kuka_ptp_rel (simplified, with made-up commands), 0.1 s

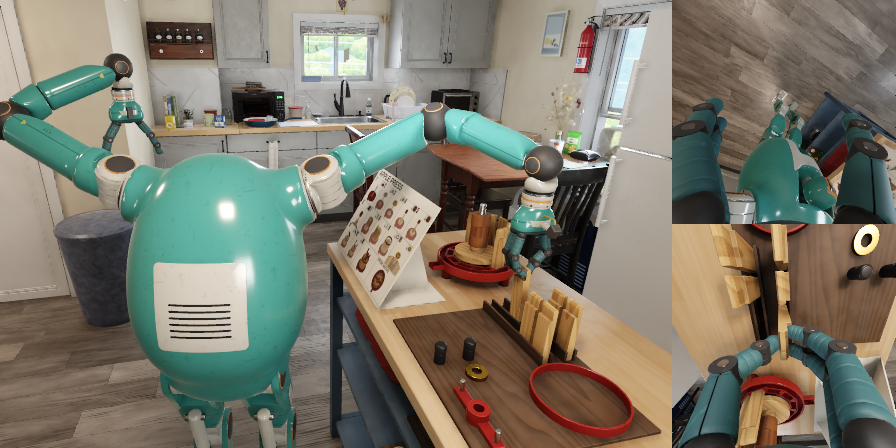R joints 125 85 87 93 67 79 -72, -97 -677 174, 0 0 -100, -18 98 0, 4, tips 0 -11 144, 12 10 146, -12 10 146. L joints 123 98 -73 115 -55 110 0, 323 323 339, 0 0 -100, 64 -77 0, 126, tips 0 75 145, 12 -74 147, -12 -74 147. Torso joints 467. Base. Camera -942 -246 605, 93 -2 -36, -2 -100 1

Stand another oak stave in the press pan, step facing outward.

R: PTP_REL {A1 -1.33, A2 -3.01, A3 0.79, A4 1.89, A5 0.28, A6 0.77, A7 4.00}
R: GRIP(0.0)
L: PTP_REL {A1 -0.05, A2 -0.02, A3 -0.03, A4 0.02, A5 -0.02, A6 -0.04, A7 0.00}
